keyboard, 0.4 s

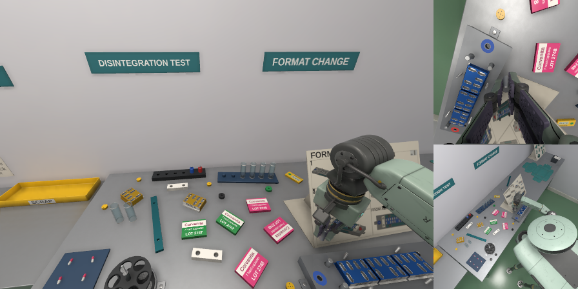R 285 416 278, 9 99 6, -53 0 85, 9. Base. Camera 541, 0 49 87, 100 0 0

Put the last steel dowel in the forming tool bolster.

> d113 s3 e12 x9
